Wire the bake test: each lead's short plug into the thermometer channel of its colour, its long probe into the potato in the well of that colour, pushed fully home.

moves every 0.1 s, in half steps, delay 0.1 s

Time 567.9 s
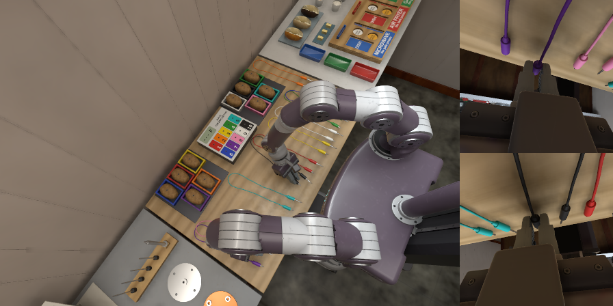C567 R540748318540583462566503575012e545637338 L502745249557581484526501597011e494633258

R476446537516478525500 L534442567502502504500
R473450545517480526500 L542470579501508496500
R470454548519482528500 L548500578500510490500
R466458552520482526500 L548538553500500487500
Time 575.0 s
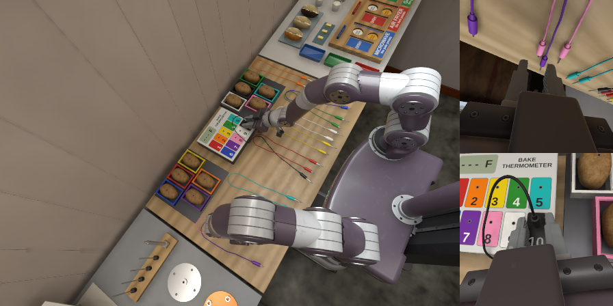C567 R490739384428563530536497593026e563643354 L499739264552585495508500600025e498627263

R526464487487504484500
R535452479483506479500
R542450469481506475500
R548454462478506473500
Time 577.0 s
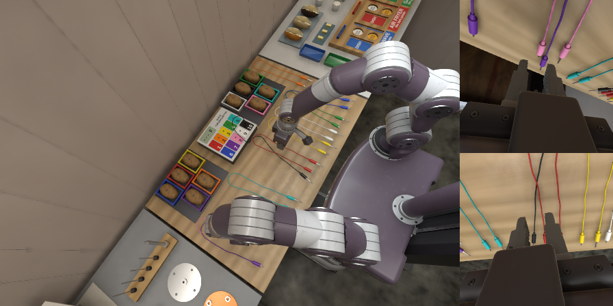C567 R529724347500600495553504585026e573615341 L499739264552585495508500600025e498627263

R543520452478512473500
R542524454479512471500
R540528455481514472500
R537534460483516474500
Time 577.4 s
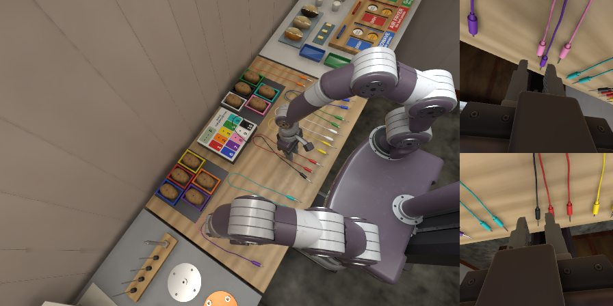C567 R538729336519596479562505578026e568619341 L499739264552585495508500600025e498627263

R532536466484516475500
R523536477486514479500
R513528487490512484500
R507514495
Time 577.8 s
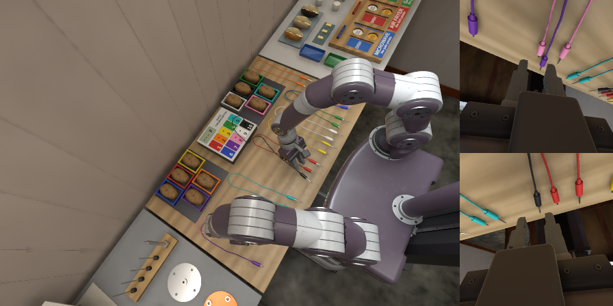C567 R544736329534588465571501571026e560627343 L499739264552585495508500600025e498627263

hold
hold
hold
hold
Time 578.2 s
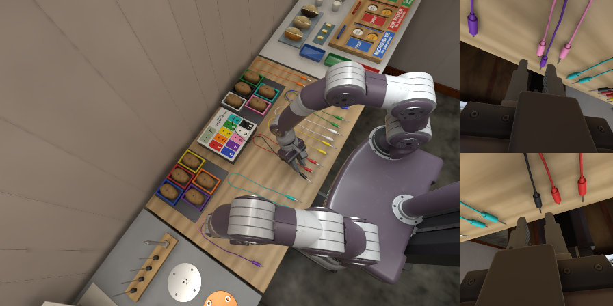C567 R545738328535586463573500568026e558630343 L499739264552585495508500600025e498627263

hold
R500498500
hold
R502498501
hold
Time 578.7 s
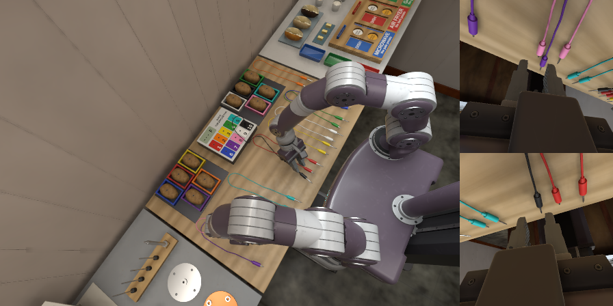C567 R544738328535586463573500569026e558630343 L499739264552585495508500600025e498627263

hold
R519528489494498495495
R535554479487498487500
R530560481487498487500
R520552488489500491500e463554511 Le500502500
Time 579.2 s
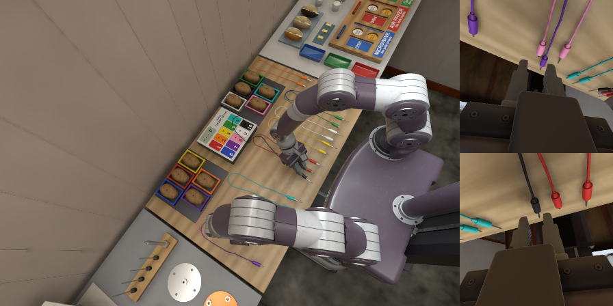C567 R548746325541581458572500569021e554636344 L499739264552585495508500600025e498627263

R513534493494502495500
R507516498
R504506501
hold
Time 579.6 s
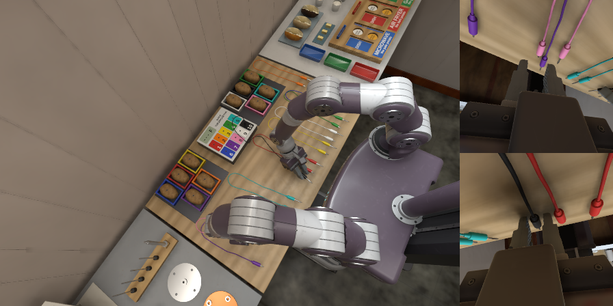C567 R550752324544578455572500569021e549644345 L499739264552585495508500600025e499627263

hold
R502502501500500500479
hold
hold
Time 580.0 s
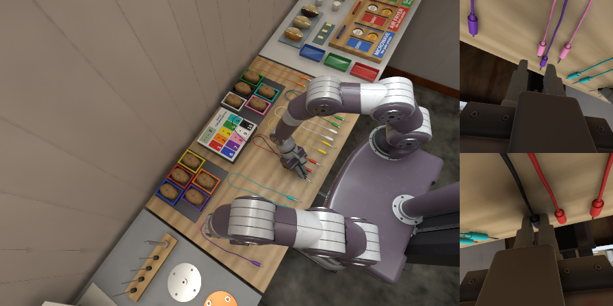C567 R550752324543578454572500569012e549644346 L499739264552585495508500600025e498627263

hold
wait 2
R496476505502496504500
R488448506505492507500
R479424504507486511500
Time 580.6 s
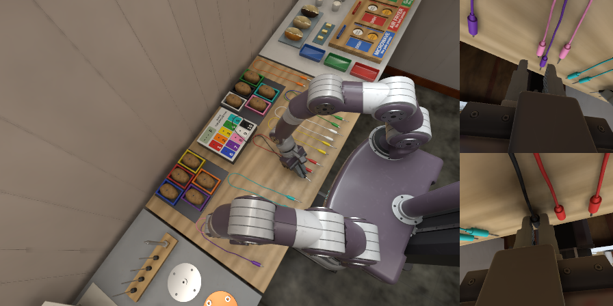C567 R549749324542579456571501570012e550642345 L499739264552585495508500600025e498627263

R474412500509480515500e529420472 Le501500498
R474412497511474519500
R474418495514472521500
R474422495515474522500
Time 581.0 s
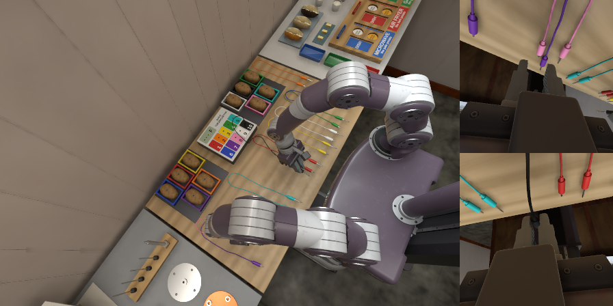C567 R543731324538587469558503581012e557625339 L499739264552585495508500600025e499627263

R477424494515474522500
R479426494514474524500
R481426492514476524500
R484424495516478525500
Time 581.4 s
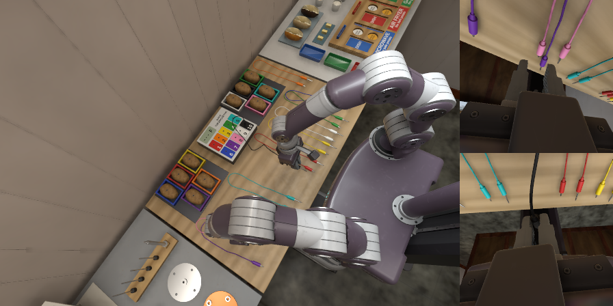C567 R537714323525596487541502591012e570612333 L499739264552585495508500600025e499627263

R483420499515480527500
R488412503511484529500
R491404508508488532500
R495398516504496534500
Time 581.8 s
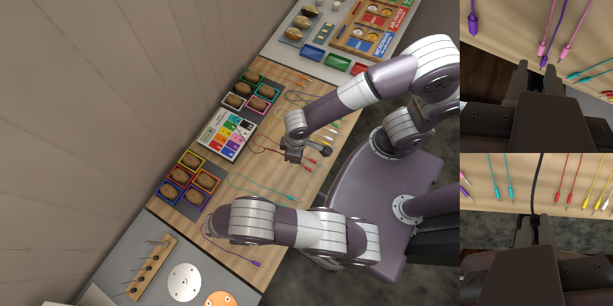C567 R534696323504600499528500596012e585602330 L499739264552585495508500600025e499627263

R496394525498502534500
R496394535498506534500
R493396541500510536500
R490400551501514534500
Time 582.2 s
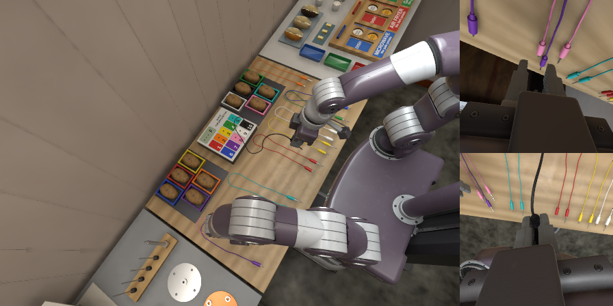C567 R532673329477597499529508596012e607596333 L499739264552585495508500600025e499627263

R489404563502516532500
R491414577506520528500
R495424587507524523500
R503438596506528518500
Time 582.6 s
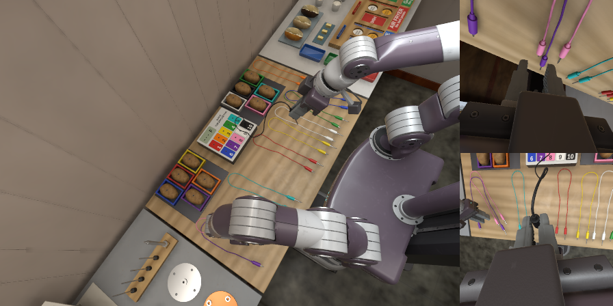C567 R530653343456590506538513591012e622595333 L499739264552585495508500600025e499627263

R514452605506532515500
R525464611509534512500
R535476611508534506500
R543490610506536499500
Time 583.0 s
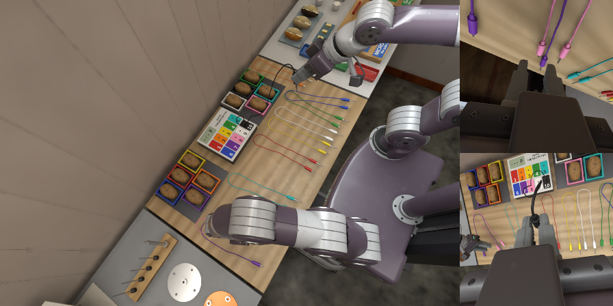C567 R534643366449584520557515581012e626595329 L499739264552585495508500600025e499627263

R551504609504536495500
R559524600502534491500
R563544588496532486500
R562568567489526481500
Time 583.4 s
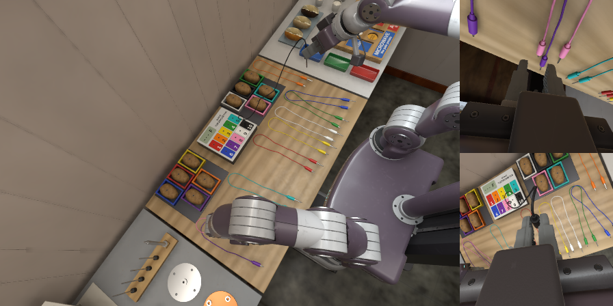C567 R545645388459585532576512565012e623594327 L499739264552585495508500600025e499627263

R555590543484518475500
R540606524478508473500
R523614513475502473500
R507614508479498475500
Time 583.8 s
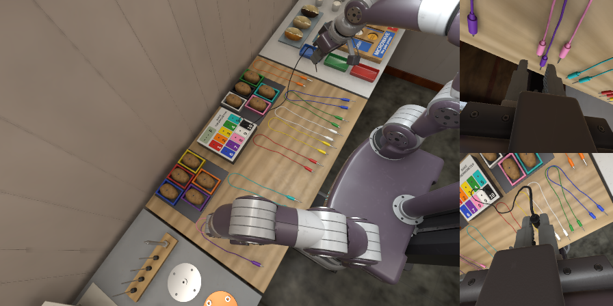C567 R555665396478595523583506555012e614594333 L499739264552585495508500600025e499627263

R492612507484496482500
R481608508493492492500
R469602511505488504500
R452592518509488507500
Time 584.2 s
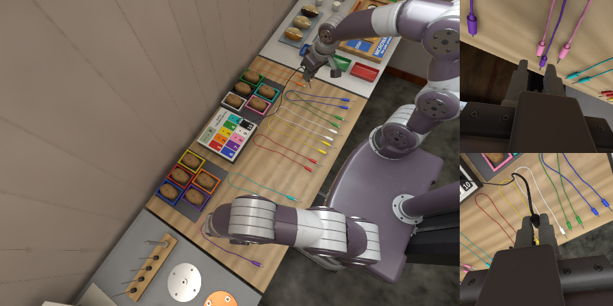C567 R551690398488598513581502559012e601597347 L499739264552585495508500600025e499627263

R438580527511488509500
R423564539510486510500
R413548549510488510500
R411532555511488511500
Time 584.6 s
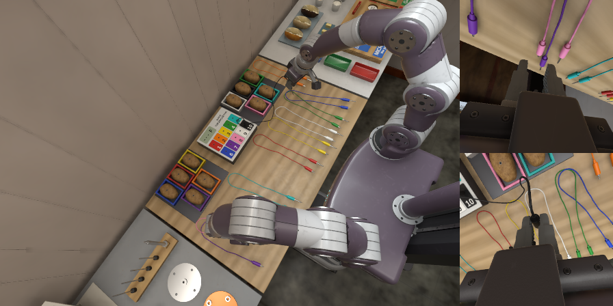C567 R536706406482597518575502566012e587605358 L499739264552585495508500600025e499627263

R409522558511490511500
R409516561511490511500
R406514564513490510500
R408514565513492510500
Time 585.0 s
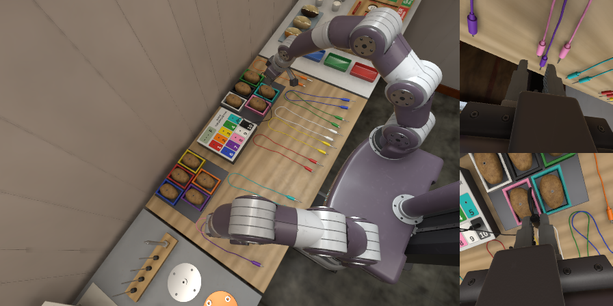C567 R516711419474594524569501572012e575616367 L499739264552585495508500600025e499627263

R411518565510494510500
R423522559510494510500
R439524549509496507500
R465512528508498506500
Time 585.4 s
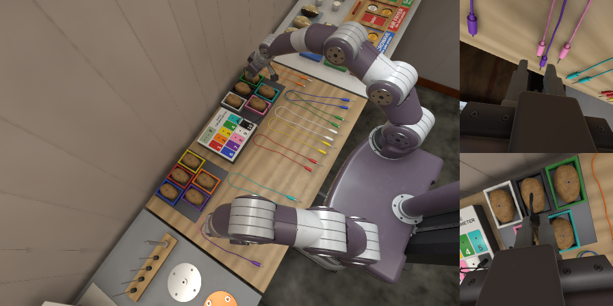C567 R498716432468590528566500575012e564630376 L499739264552585495508500600025e499627263

R490500510
R502496501
hold
hold
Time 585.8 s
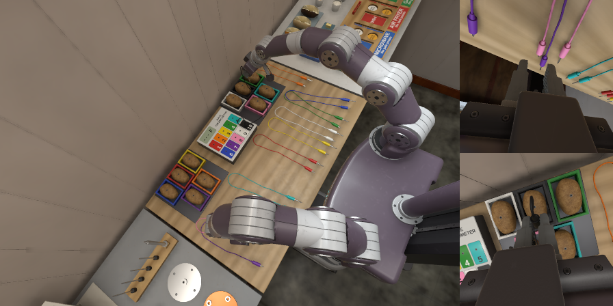C567 R495718435466589530565499576012e561634377 L499739264552585495508500600025e499627263

R491504505507498508500 L522528502499500492495
R481510511516496518500 L540554504499498482500
R479518511520496523500 L536558503499498482500
R481524508521496525500 L523548500498498486500
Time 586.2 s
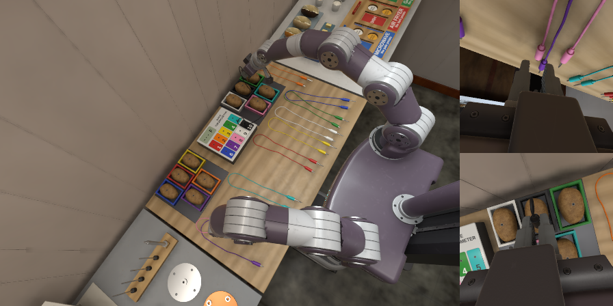C567 R492720436458583536564499577012e561635377 L504747264559580495507500600020e495634264

R486528504524496524500 L512526497
R490528503523496523500 L505506494
R496524502518498519500 L502498491500500500500
R500520500513500516500 L502500491
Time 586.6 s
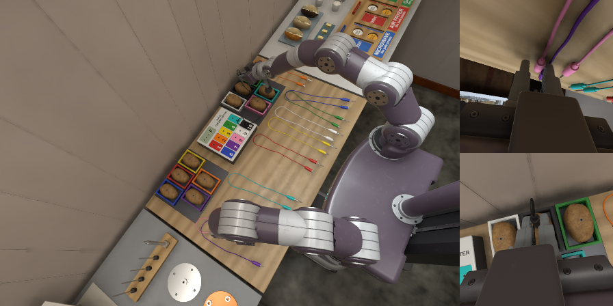C567 R489726437444568547562497579012e561640377 L506752264563577495507500600020e491641264

R503516500508500509500 L501506493
R503514500 L500510497500500500479
R503510500
R501508498 L503504500
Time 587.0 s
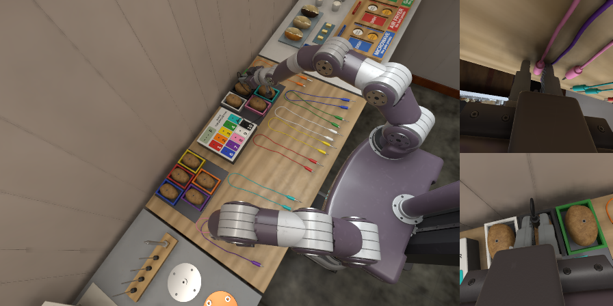C567 R489729438440562550562496579012e560643378 L506753263564577495507500600012e491643263

R501508498
hold
hold
hold
hold
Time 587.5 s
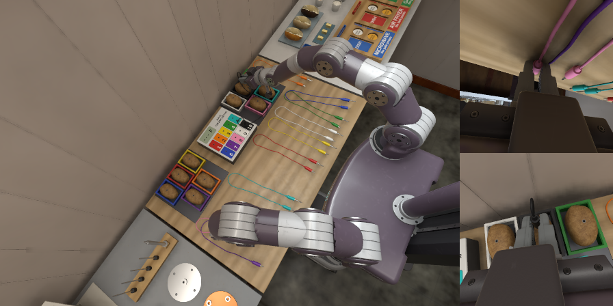C567 R489729438440562550562496578012e560644378 L506753263564577496507500600011e490643263

R501500498
R501492498
R502490497
R504490495
R504496495
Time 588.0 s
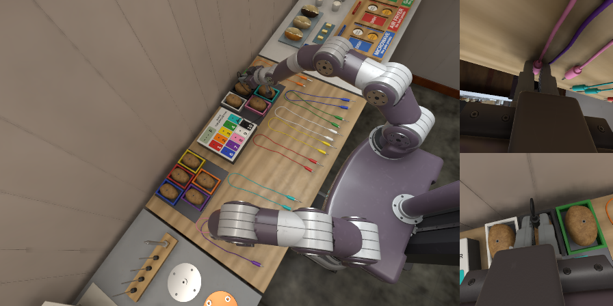C567 R488729437440563550562496579012e560643378 L506753263564577495507500600011e491643263

R502500497
R501504498
R501508498
R501508498
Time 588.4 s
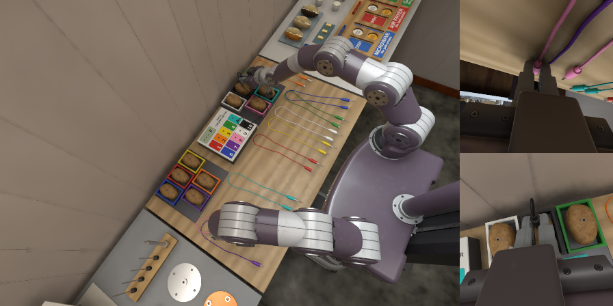C567 R489729437440563550562497579012e560643378 L506753263564577496507500600011e491643263

R501506498
hold
hold
hold
